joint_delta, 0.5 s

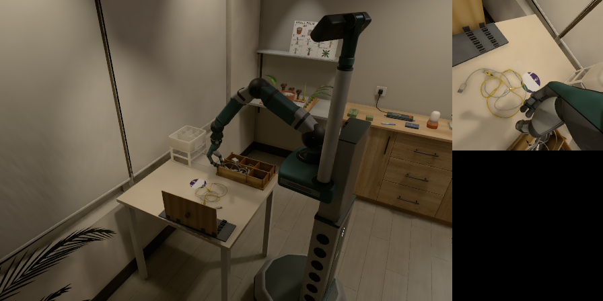R joints -3 53 91 31 -14, 577 31 173, -50 -17 -85, 81 24 -53, 16, tips 15 31 125, 24 62 126, 6 62 125. Torso joints 757. Base. Camera -329 1239 1151, 50 -70 -51, -82 -58 0

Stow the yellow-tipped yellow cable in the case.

R522525508459643499t500500500i500500500m500500500 B500500500
